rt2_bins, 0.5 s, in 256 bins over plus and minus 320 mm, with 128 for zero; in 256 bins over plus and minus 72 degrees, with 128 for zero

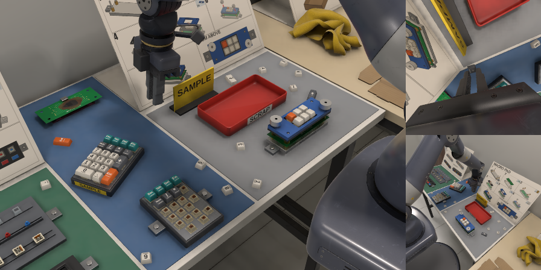R 603 54 870, 3 12 -99, -97 26 0, 15. Base. Camera -10 604 1477, 49 -57 -66, -76 -65 0

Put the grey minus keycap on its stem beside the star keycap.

0 110 140 140 128 127 49 232 128 128 128
